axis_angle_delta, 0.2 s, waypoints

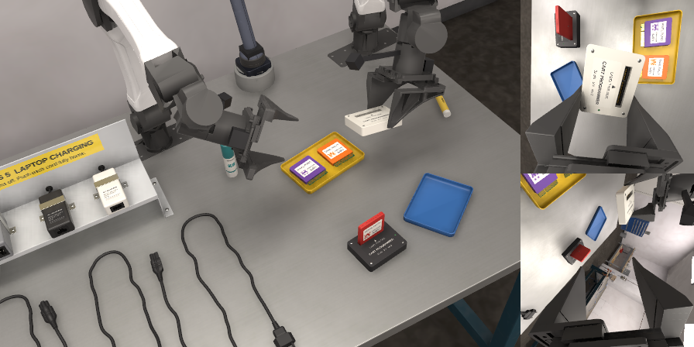R 404 -145 195, 47 77 -44, -21 57 79, 75. L 415 63 143, 27 -34 -90, -95 9 -31, 70. Camera 1063 -492 918, -62 27 -73, 50 86 -11

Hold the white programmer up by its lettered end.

right position: 0.2 3.8 2.6; rotation: 0.71 -0.42 0.56 16.3
left position: -0.1 -7.3 6.8; rotation: -0.39 -0.69 -0.61 17.7; gripper: 6.0
